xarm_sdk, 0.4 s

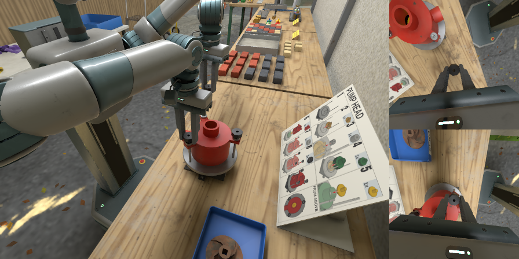R 527 -77 171, 0 0 -100, -100 -1 0, 32. L 477 177 201, 0 0 -100, -99 15 0, 32. Base. Camera 753 -444 586, -36 65 -67, 88 47 -2
right.set_servo_cartesian([527.0, -76.9, 171.3, -180.0, 0.1, -89.5])
right.set_gripper_position(214)
left.set_servo_cartesian([476.7, 177.3, 201.3, 179.9, -0.1, -98.6])
left.set_gripper_position(214)
base.move(0.0, 0.0, 0.0)

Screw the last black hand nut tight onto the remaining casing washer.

right.set_servo_cartesian([527.1, -76.6, 169.3, -180.0, 0.0, -153.3])
right.set_gripper_position(2)
left.set_servo_cartesian([476.9, 177.6, 201.3, 180.0, -0.2, -98.6])
left.set_gripper_position(148)
